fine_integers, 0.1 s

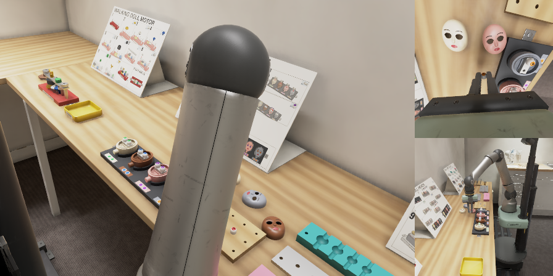R 384 330 46, -4 11 -99, -97 -26 1, 12. Base. Camera -97 -204 558, 60 61 -52, 73 -68 5
38447,32972,4569,-24422,18689,1529,1224,0,0,0

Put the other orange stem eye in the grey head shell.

38996,32632,4930,-25567,20161,-2518,24,-5,-7,-1
